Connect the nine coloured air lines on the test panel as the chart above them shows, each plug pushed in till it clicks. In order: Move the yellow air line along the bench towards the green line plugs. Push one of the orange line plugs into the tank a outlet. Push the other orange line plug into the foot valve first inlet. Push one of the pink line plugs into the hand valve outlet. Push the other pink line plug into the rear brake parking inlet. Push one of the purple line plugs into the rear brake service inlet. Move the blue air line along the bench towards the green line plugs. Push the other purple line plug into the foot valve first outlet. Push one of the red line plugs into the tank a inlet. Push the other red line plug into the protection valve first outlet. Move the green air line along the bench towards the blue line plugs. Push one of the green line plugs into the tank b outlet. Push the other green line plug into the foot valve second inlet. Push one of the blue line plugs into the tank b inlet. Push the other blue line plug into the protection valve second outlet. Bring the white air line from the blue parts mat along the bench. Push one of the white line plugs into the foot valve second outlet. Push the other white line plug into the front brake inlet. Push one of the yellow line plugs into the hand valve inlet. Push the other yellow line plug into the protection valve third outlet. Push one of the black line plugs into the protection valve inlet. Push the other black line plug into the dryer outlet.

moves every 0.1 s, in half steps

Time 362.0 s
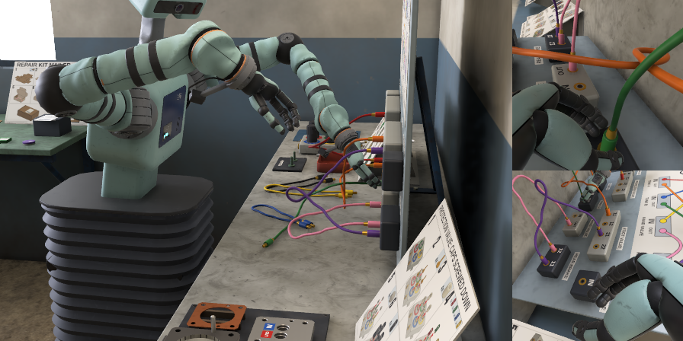C516 R511571554552579468552500585027t513520604i518559605m503559605e409553560 L573635674567574494509500600028t513481605i518441606m504441606e522557753

L478472513500502500500
L454454520498516501500
L434444525498532504500
L416448522499546505500
L403462513499554505500
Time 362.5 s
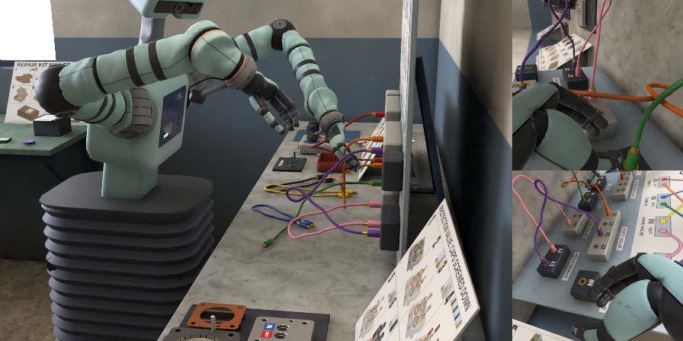C516 R511571554552579468552500585027t513520604i518559605m503559605e409553560 L559623678563575479530501595027t513480604i517441606m504441606e516547764

L399480502499558505500
L400494492500558507500
L399506486502558508500
L399514479501560506500
L401522475501560506500
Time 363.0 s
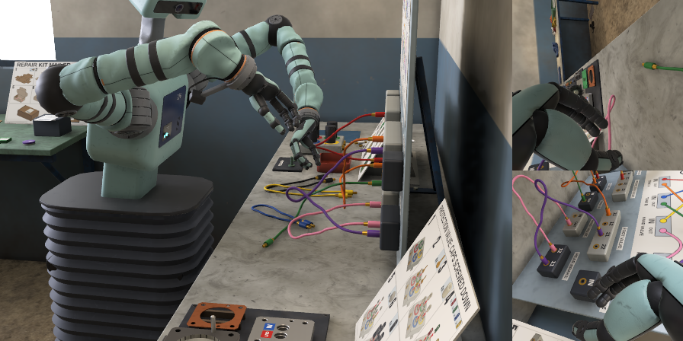C516 R511571554552579468552500585027t513520604i518559605m503559605e409553560 L533622675543577453571503570027t513480604i517441606m504441606e515546767

L404528471502560508500
L408534466502558508500
L413540463501558506500
L417546458503558505500
L426552453505558504500
